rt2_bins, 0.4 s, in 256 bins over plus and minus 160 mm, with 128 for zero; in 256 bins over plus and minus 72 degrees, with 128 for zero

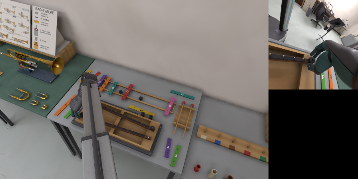R 341 639 65, 0 0 -100, -100 3 0, 27, tips 15 27 122, 24 69 123, 7 68 123, -8 31 78, -18 32 70. Base. Camera 111 7 1000, 47 44 -76, 69 -73 1

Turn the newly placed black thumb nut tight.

0 128 128 128 128 128 128 196 128 127 128 128 125 128 128 127 128 128 128 128 128 128 128 128 128 128
